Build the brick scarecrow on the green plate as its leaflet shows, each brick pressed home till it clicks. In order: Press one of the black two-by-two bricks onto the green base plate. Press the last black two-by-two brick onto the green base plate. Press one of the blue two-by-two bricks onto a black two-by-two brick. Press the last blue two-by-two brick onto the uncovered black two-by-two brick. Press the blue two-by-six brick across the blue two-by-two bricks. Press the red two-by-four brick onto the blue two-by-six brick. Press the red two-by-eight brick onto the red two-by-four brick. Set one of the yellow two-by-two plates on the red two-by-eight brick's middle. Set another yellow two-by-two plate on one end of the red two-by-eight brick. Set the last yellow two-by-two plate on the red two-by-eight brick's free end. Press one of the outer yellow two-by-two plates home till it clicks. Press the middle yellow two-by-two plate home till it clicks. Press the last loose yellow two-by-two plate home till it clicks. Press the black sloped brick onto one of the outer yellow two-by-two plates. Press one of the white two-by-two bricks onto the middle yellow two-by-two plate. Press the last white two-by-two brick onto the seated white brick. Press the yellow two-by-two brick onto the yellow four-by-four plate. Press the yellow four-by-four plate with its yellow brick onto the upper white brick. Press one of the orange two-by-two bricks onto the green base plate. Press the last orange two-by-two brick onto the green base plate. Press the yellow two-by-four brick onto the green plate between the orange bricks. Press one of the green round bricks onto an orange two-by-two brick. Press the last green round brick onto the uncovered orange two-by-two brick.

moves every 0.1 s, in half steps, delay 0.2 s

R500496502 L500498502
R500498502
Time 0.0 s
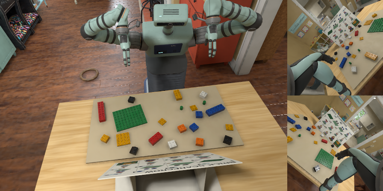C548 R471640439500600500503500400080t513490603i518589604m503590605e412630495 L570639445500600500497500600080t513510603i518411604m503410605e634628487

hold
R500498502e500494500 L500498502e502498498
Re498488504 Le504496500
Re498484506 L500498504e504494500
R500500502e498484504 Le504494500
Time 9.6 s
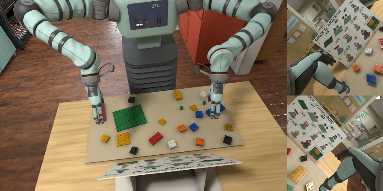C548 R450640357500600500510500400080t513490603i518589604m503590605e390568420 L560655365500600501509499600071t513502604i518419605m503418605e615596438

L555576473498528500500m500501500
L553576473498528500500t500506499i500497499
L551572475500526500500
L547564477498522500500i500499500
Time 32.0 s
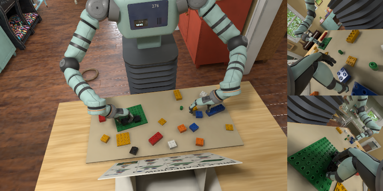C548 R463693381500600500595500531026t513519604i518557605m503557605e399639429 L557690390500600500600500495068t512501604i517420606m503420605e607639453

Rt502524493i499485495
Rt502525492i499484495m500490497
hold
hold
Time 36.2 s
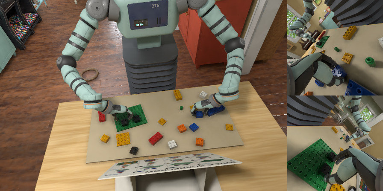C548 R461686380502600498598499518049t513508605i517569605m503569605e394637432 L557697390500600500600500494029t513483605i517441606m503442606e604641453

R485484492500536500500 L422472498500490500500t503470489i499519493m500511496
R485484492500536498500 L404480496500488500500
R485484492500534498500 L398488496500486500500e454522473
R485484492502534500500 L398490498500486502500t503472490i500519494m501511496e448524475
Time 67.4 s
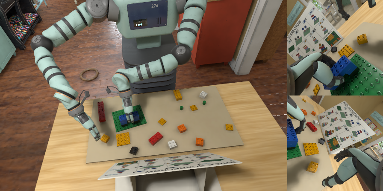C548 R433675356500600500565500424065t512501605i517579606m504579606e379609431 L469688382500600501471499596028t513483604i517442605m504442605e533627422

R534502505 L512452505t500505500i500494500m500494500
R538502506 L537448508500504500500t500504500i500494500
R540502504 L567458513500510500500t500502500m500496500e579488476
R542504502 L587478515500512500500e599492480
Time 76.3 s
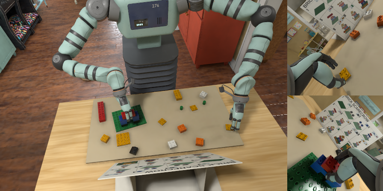C548 R469684382501600500531500405029t513515604i517556605m503556605e391633431 L590691370499600500514500599040t513487604i518435605m504435605e620601445

R499480506t500495500i500507500m500507500
R500486504t500497500i500509500m500507500
Rt500499500i500507500m500506500e501492492
Ri500503500
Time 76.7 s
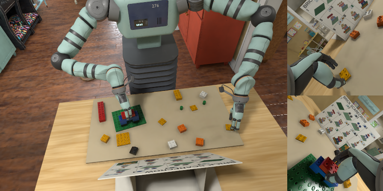C548 R469680383501600500530500405037t513512605i517561605m503561605e391632430 L590691370499600500514500599040t513487604i518435605m504435605e620601445

Rt500501500
Rt500504500i500497500m500497500
Rt500510500i500492500m500491500
Rt500504500i500496500m500497500
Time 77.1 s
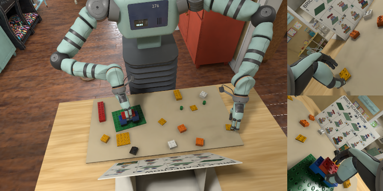C548 R469680383501600500530500405041t513512604i518566605m503566605e390631429 L590691370499600500514500599040t513487604i518435605m504435605e620601445

Rt500508499i500495500m501499500
R500498502t501517496i500491498m501497499
Rt502527491i500484495m500493497
R500502502i500484495m500492497
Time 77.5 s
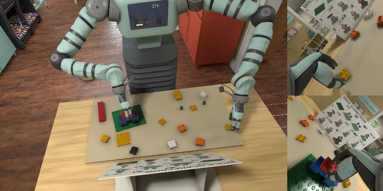C548 R469680383500600500530500405029t513519604i518560605m503561605e390631429 L590691370499600500514500599040t513487604i518435605m504435605e620601445

R500510502t503527490i499481494m500489497
R500520502
R498526502m500491498
R498530502t503528490
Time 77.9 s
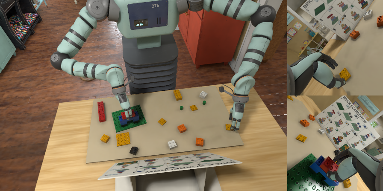C548 R469680383501600499530499405025t513521604i518558605m503559604e391631430 L590691370499600500514500599040t513487604i518435605m504435605e620601445

R498526502
hold
hold
hold
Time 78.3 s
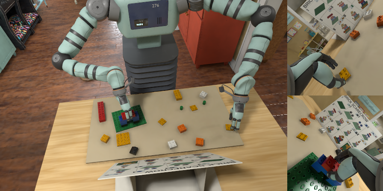C548 R469683383501600499530499405025t512521604i517559605m503559604e391632430 L590691371499600500514500599040t513487604i518435605m504435605e620601444

R498502502t502522493i500487496m500493498
R500498502500500500500t501507498i500495499m500498499
R500496502t500499500i500501500m500501500
R498490502t500499500i500501500m500501500
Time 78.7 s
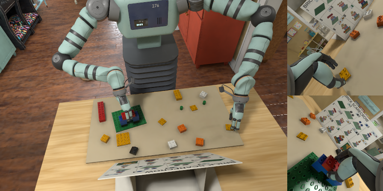C548 R469684383501600500530499405026t512520604i517559605m503559605e391633431 L590691370499600500514500599040t513487604i518435605m504435605e620601444

R496470504500496500500t500499500i500502500m500502500
R493452505500490500500t500499500i500502500m500502500
R485454507500480500500t500493500i500505500m500505500
R477464510500470500500t500489500i500511500m500511500
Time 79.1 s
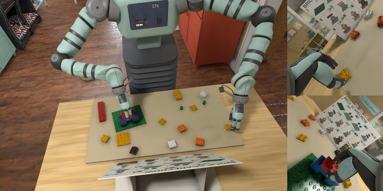C548 R468679383501600500532499405031t512518604i517561605m503562605e390631430 L590691370499600500514500599040t513487604i518435605m504435605e620601445

R473474511500464500500t500485500i500516500m500515500
R471482513500462500500t500486500i500514500m500513500
R471486513500462500500i500507500
R468490515500464500500t501496500
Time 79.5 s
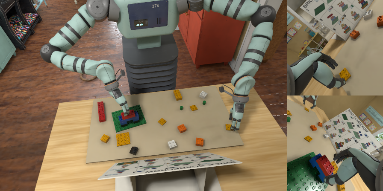C548 R463673385500600499553499415057t512505604i517575605m503575605e383621431 L590691370499600500514500599040t513487604i518435605m504435605e620601445

R466494519500464500500
R462498520502462500500
R457504524502462500500
R451510527500464500500
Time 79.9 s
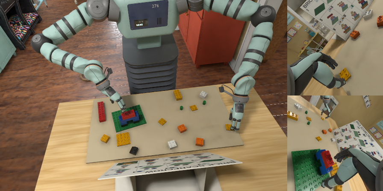C548 R456671388500600499575499434068t513499604i517579605m503579605e375610436 L590691370499600500514500599040t513487604i518435605m504435605e620601445

R444522535500464500500
R440532538502462500500
R444534533502462500500
R453530525500462502500
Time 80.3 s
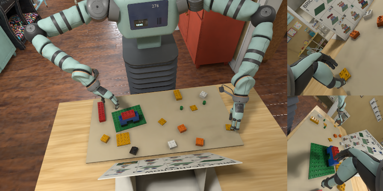C548 R445675395500600499591499458068t513499604i517579605m503579605e370601442 L590691370499600500514500599040t513487604i518435605m504435605e620601445

R464524518500462502500
R470522515500462500500
R475520512500462500500
R477518508500462500500
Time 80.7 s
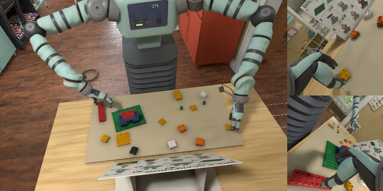C548 R435682400500600500599500486068t513499604i517579605m503579605e369600445 L590691370500600500514500599040t513487604i518435605m504435605e620601445

R479516506502464500500
R481516506500468502500
R485518505500476502500
R492518503500486500500
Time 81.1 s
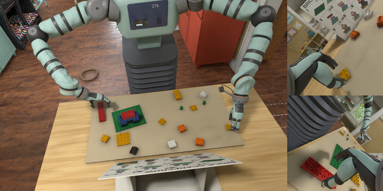C548 R430686401501600500599499514068t513499604i517579605m503579605e369605445 L590691370500600500514500599040t513487604i518435605m504435605e620601445

R498510504500494500500
R500502504500498502500
hold
hold
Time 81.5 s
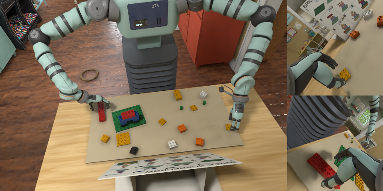C548 R428690401501600500597499523068t513499604i517579605m503579605e371608444 L590691370500600500514500599040t513487604i518435605m504435605e620601445

hold
Re501520510
Re501546526
Re502560536
R500498502e509568535
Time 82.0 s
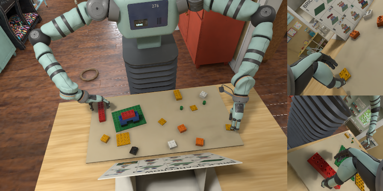C548 R428690401500600500597500524068t513499604i517579605m503579605e371610445 L590691370500600500514500599040t513487604i518435605m504435605e620601445

Re516572536
Re523574534
Re531578533
Re541580530
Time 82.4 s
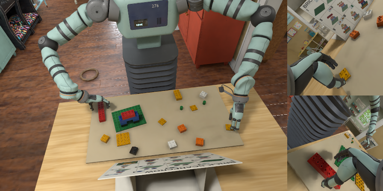C548 R428690401500600500597500524068t513499604i517579605m503580605e372624453 L590691370500600500514500599040t513487604i518435605m504435605e620601445

Re550578527
Re550568519
hold
hold
